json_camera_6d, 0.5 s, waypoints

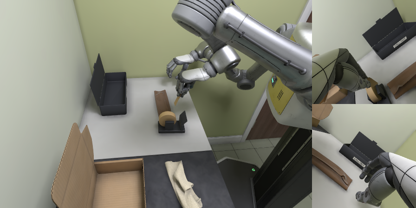R 104 -164 1079, -42 75 50, -87 -18 -45, 32, tips 15 27 134, 25 75 135, 6 75 136, -12 75 132. L 108 -44 801, -26 75 61, 96 17 21, 0, tips 17 -44 135, 18 -57 136, 7 -48 68, -11 -46 60. Base. Camera 1464, 1 -76 -65
{"right": {"position": [0.104, -0.164, 1.079], "rotation": [0.249, 0.630, -0.736, -0.873, -0.184, -0.452], "gripper": 0.032, "thumb": [0.015, 0.027, 0.134], "index": [0.025, 0.075, 0.135], "middle": [0.006, 0.075, 0.136], "ring": [-0.012, 0.075, 0.132]}, "left": {"position": [0.108, -0.044, 0.801], "rotation": [-0.059, -0.640, 0.766, 0.963, 0.165, 0.213], "gripper": 0.000, "thumb": [0.017, -0.044, 0.135], "index": [0.018, -0.057, 0.136], "middle": [0.007, -0.048, 0.068], "ring": [-0.011, -0.046, 0.060]}, "base": [0.000, 0.000, 0.000]}

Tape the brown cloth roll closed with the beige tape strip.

{"right": {"position": [0.104, -0.164, 1.081], "rotation": [0.248, 0.633, -0.734, -0.875, -0.178, -0.449], "gripper": 0.032, "thumb": [0.014, 0.026, 0.134], "index": [0.025, 0.075, 0.135], "middle": [0.006, 0.075, 0.135], "ring": [-0.012, 0.075, 0.132]}, "left": {"position": [0.046, -0.070, 0.929], "rotation": [-0.113, -0.641, 0.759, 0.906, 0.247, 0.343], "gripper": 0.000, "thumb": [0.019, -0.062, 0.129], "index": [0.020, -0.039, 0.129], "middle": [0.007, -0.048, 0.068], "ring": [-0.011, -0.046, 0.060]}, "base": [0.000, 0.000, 0.000]}
